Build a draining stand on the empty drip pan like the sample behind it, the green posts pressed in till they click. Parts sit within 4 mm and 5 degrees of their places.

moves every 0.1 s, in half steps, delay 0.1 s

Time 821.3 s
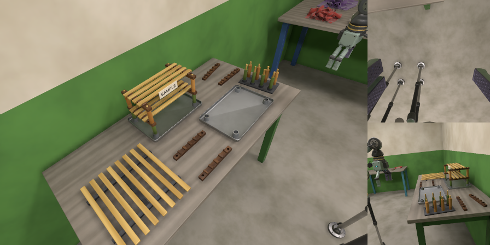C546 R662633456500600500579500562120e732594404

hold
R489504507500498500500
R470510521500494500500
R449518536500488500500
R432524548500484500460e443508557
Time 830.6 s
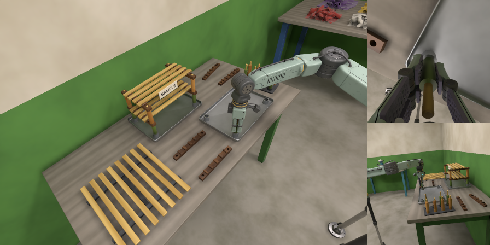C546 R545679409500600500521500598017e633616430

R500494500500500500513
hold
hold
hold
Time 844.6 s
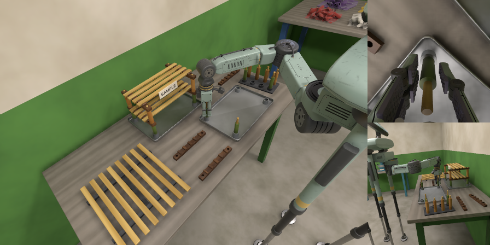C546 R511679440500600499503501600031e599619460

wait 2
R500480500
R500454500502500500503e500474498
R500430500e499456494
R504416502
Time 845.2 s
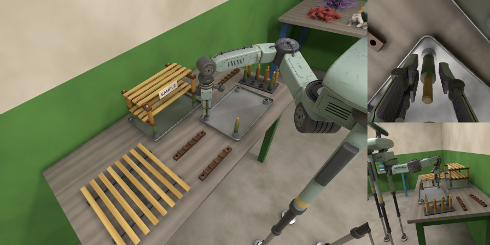C546 R511672440500600500503500600034e599613460

R517420510
R534432521
R561462533e563486493
R580486545e587498492
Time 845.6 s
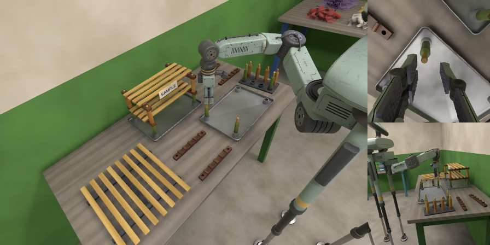C546 R517656443500600500503500600034e607608458

R592498550e595510488
R592500550e592516484
R592502552e592514478
R590502550e585510473
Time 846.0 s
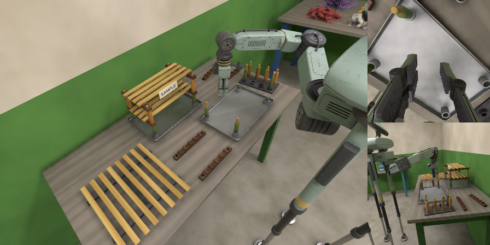C546 R537655454500600500503500600034e629610454

R590500550e586484461
R590500550e582482457
R590498548e572498460
R590500550e568512462
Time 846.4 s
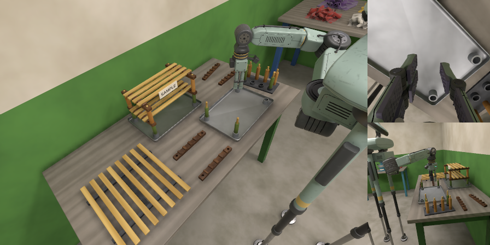C546 R557655465500600500503500600034e646609446

R592502552e564516461
R592500550e556496457
R590500550e548478454
R590500550e544488458
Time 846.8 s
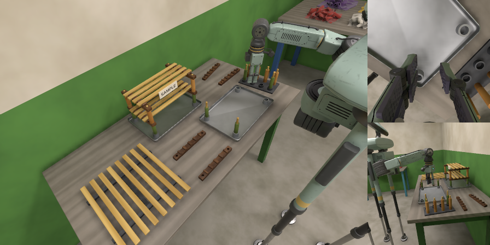C546 R575655474500600500503500600034e657610439

R592500550e537504465
R590500550e533512471
R582500545e524506476
R573502540e520506480
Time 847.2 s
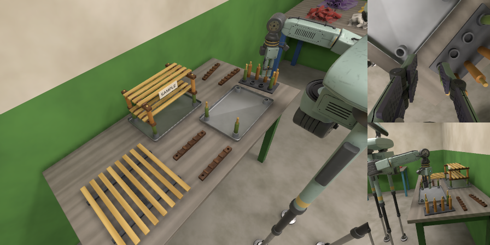C546 R595655485500600500503500600034e665610431

R556502531e513506487
R544504524e509504491
R521502512
hold
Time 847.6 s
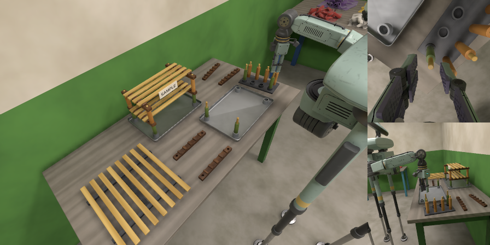C546 R609656493500600500503500600034e668612427

R500500500
hold
hold
hold
R498530500
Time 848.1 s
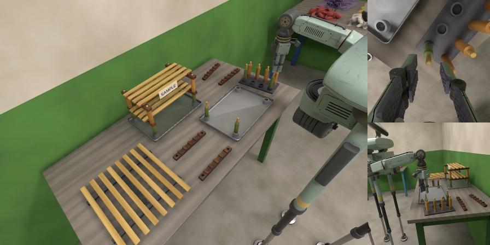C546 R609656493500600500503500600034e668612427

R500560500
R500580500e508538499
R500586498e508536497
R500570498
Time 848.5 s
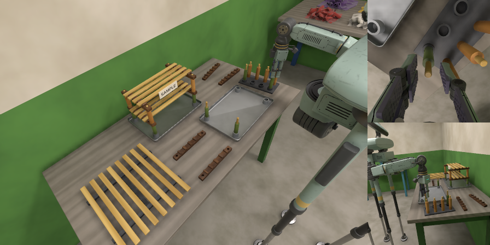C546 R609667493500600500503500600034e670617427

R500548500
R500522500
hold
R500500500
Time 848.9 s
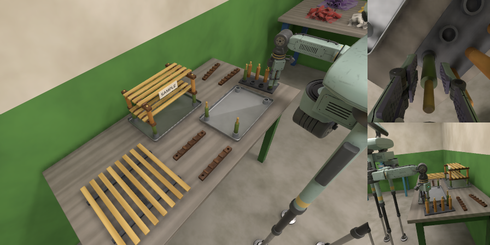C546 R609679493500600500503500600034e670623427

R500500500500500500466
hold
hold
hold
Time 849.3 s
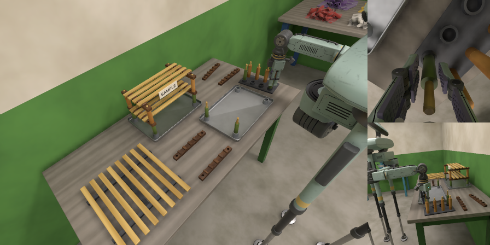C546 R609679493500600500503500600026e670623427

hold
hold
hold
hold
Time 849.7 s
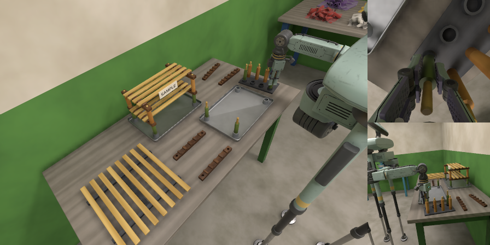C546 R609679493500600500503500600018e670623427

hold
hold
R500478500
R498458496
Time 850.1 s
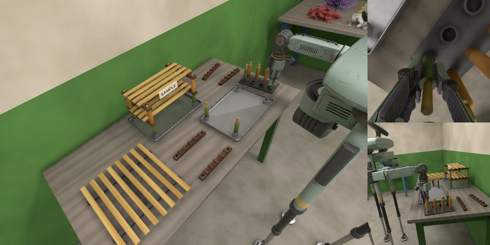C546 R609678493500600500503500600018e670623427

R488452477
R474456454e507476489
R464472433e509480485
R455486416e512488483
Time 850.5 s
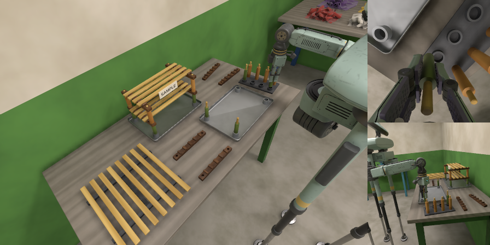C546 R604668483500600501503499600018e672617425

R459496420e509494487
R462496426e505490490
R469498441
R478500458
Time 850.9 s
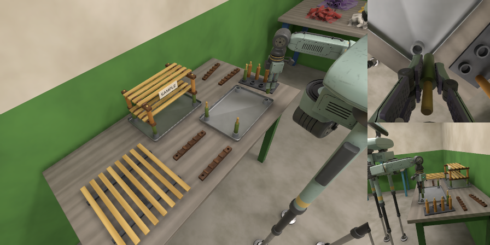C546 R596667469501600501503499600018e673616423

R488500477
R495500492
hold
hold
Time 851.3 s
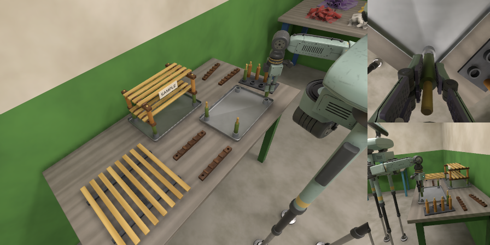C546 R594667465500600500503500600018e673616422

hold
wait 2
R506516501
R510530501498500502500
R506530501
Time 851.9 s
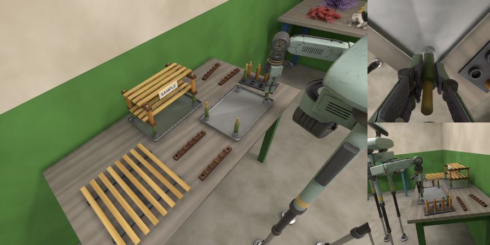C546 R595670465500600499503501600018e674618422

R502526500
R500526500
R500528500e500504500
R500526500e500506500
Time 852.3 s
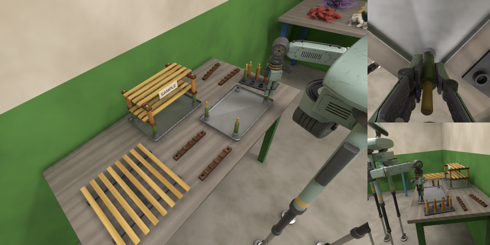C546 R595676465499600499503501600018e674621422

R502522500
R500522500
R500524500
R500524500
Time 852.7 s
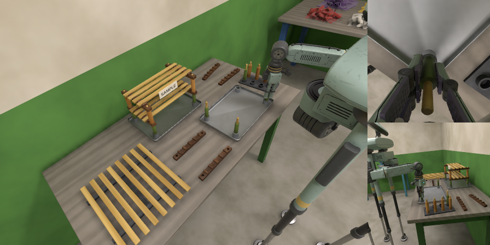C546 R595679465499600499503501600018e675622421

hold
hold
hold
R500510500
R500504500
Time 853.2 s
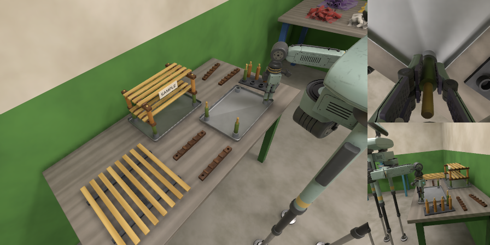C546 R595680465499600500503500600017e675623421

R500498500
R500496500
R500494500
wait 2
R500494500498500500513
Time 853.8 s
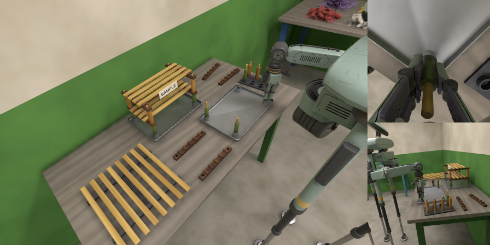C546 R595680465499600499503501600018e675623421

hold
hold
hold
hold
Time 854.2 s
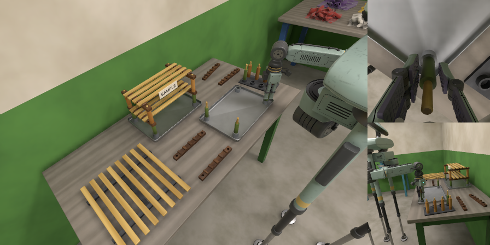C546 R595679465499600499503501600031e674623422

hold
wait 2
R500478500502500498500
R500452500502500498503e500472498
R500428500502500500500e498460496
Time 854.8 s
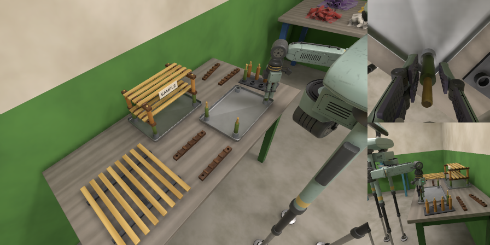C546 R595675465500600500503500600031e674622422

R500414504e494452497
R492418521500496500500
R482434547498490500500
R473466574498486500500
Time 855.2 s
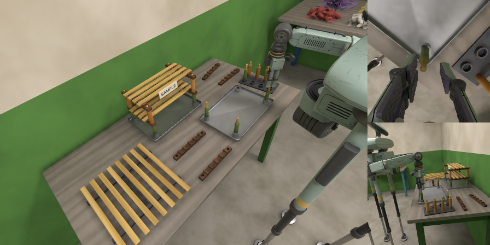C546 R593657470500600500500500600034e670611425

R466488595500482500500e444494561
R463500601502482500500e440498561
R463502605502482500500e434500561
R465504601502480500500e431504558
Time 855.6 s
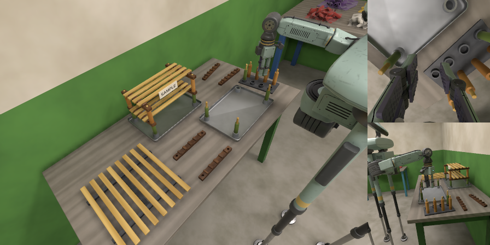C546 R587655488500600499488501599034e661611435

R465504601502480498500e427502554
R466502595502482500500e428500548
R470502586502484500500e432498538
R476504570504488500500e441504533
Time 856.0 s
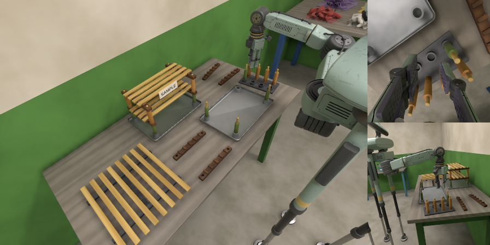C546 R578655512500600498473501596034e641611449

R484506551504492498500e458504520
R492506527
R497502510502498500500
hold
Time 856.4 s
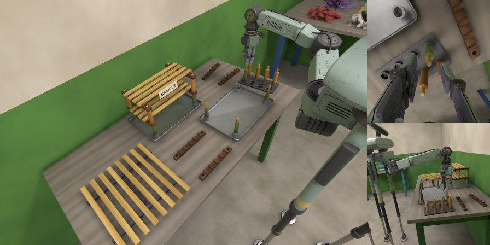C546 R576656518500600499469501595034e635611452

hold
R500532500
R500564500
R502584500e512538501
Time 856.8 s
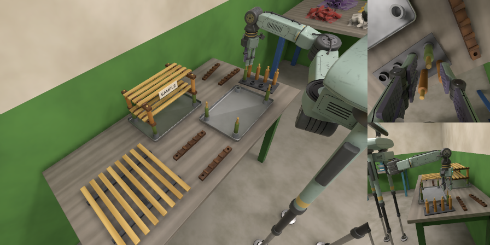C546 R576662518500600500469500595034e636615452

R502588498
R500570498
R498548500
R500524500
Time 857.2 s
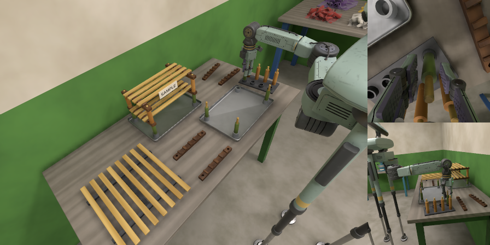C546 R576678518500600500469500595034e638623452

hold
hold
R500498500500500500466
hold
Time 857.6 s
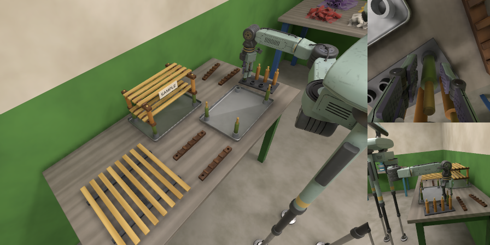C546 R576679518500600500469500595034e638623452

hold
hold
hold
hold
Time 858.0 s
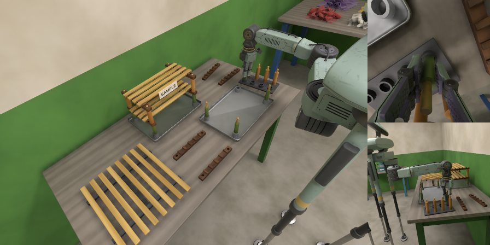C546 R576679518500600500469500595018e638623452

hold
hold
hold
hold
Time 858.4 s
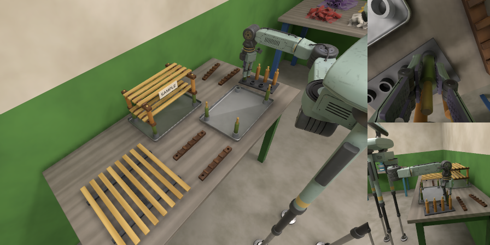C546 R576679518500600500469500595018e638623452

R500482500
R498462498
R487454483500496500500e500474498
R475456462500492500500e506474495
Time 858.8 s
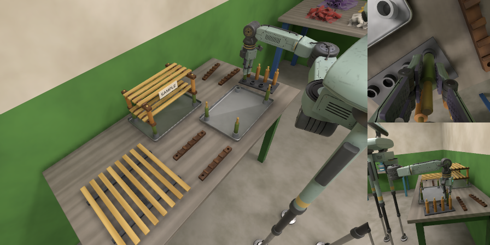C546 R575672517500600500468500595018e638620452

R463470443500488500500e509478493
R456486430498484500500
R456494430498484500500
R461496438500488500500
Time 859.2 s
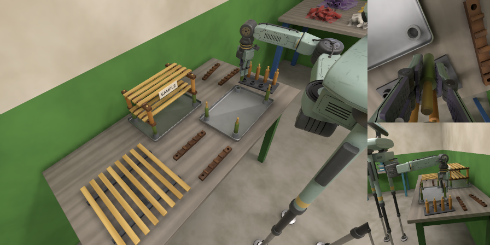C546 R566667503500600500458500591018e640617451

R466498449498490500500
R475498462498492500500e496494502
R488500481
R497500494
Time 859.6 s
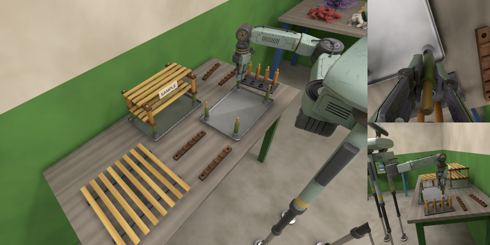C546 R561667495501600500453500588018e639617451

hold
hold
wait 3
R504514502
R506528505498500502500
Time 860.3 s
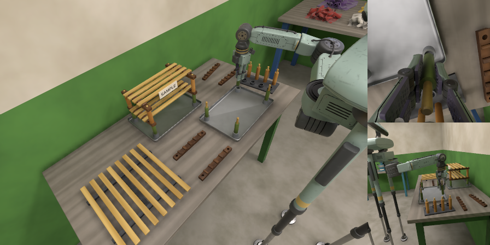C546 R561667494500600500453500588018e640617451

R504530504
R502524502
R502526500
R500528500
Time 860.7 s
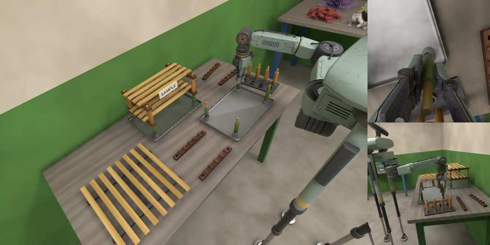C546 R562674495499600499453501588018e640621451

R500526500
R500524500e498504502
R500522500
R500522500
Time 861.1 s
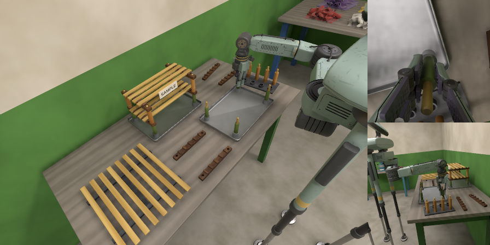C546 R562679495500600499453501588018e640623451

R500524500
hold
hold
R500510500
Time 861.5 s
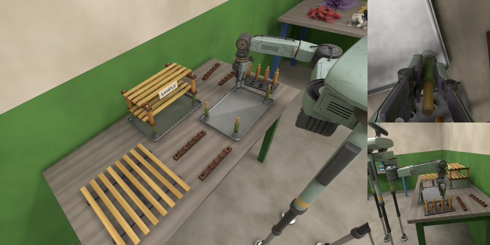C546 R562679495499600500453500588018e641623451

R500500500
R500496500
R500492500
R500490500
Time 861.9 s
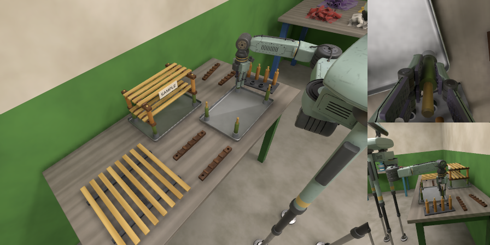C546 R562679495499600499453500588017e641623451

hold
hold
R500490500500500500513
hold
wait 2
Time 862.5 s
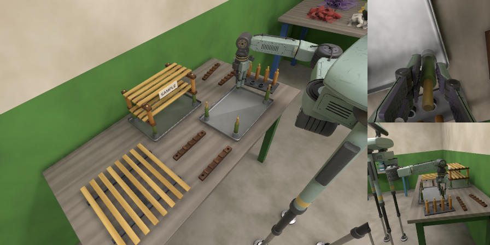C546 R562678495499600500453500588026e641623451

hold
hold
hold
hold
R500478500
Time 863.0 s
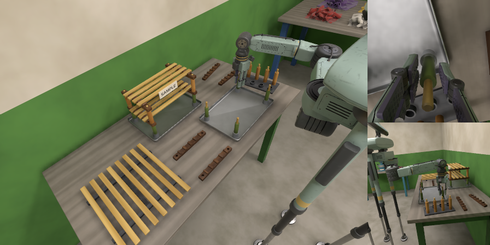C546 R562678495499600499453500588031e641623451

R500452500502500498508
R500426500e492458499
R500414504500498500500e488450499
R495422530500492500500e473458506
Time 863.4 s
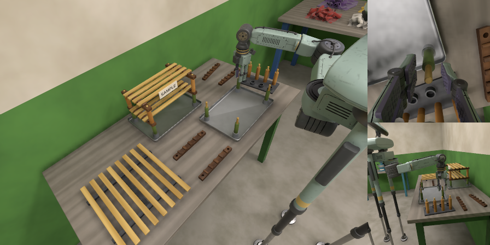C546 R562663495500600500452500588039e639615451

R489446557500486500500
R485486579500482500500
R482522593500478500500
R484550593500478500500e431520526
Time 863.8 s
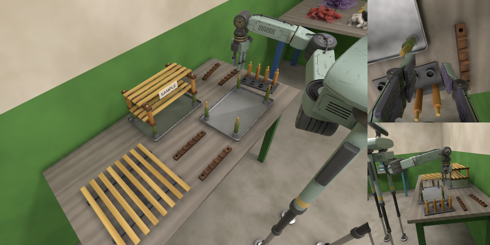C546 R559658511500600499441500581039e628613455

R484566589502480500500
R485568579502482500500
R488566567502484500500
R491554553504486498500
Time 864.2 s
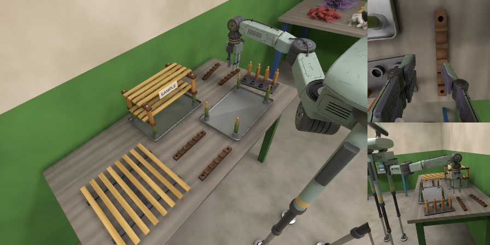C546 R556670527500600498432501573039e616618459

R495540538504490498500
R496524522
hold
hold
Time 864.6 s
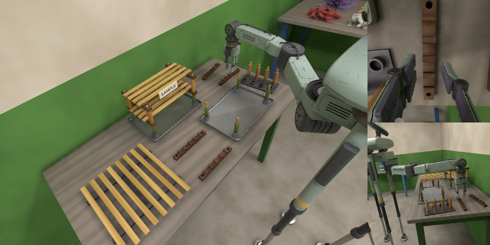C546 R555677534500600500427500569039e607623460

hold
R500524500
R500548500
R500556500e504522500
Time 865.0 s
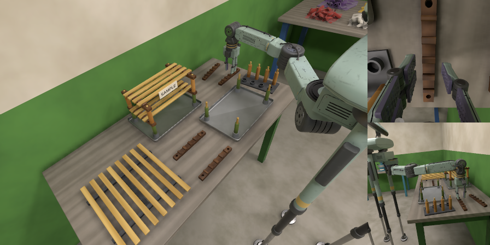C546 R555682534500600500428500569039e608626460

R500550500
R500536500
R500524500
R500512500
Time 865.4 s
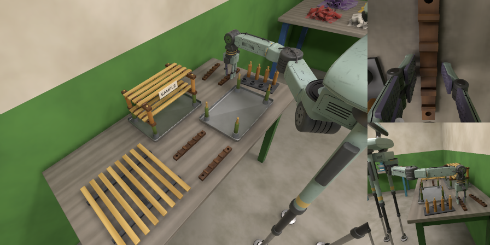C546 R555691534500600500428500569039e608629460

hold
hold
R500500500500500500461
hold
hold
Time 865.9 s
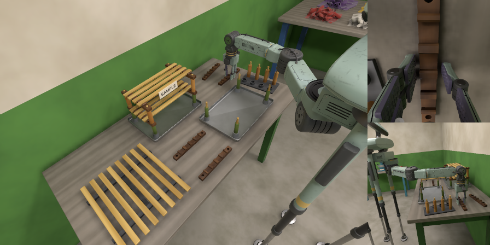C546 R555691534500600500428500569037e608630460

hold
hold
hold
hold
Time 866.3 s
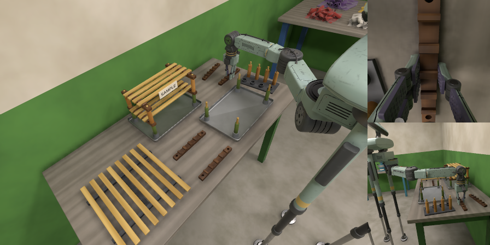C546 R555691534500600500428500569024e608630460

hold
hold
hold
R500476500
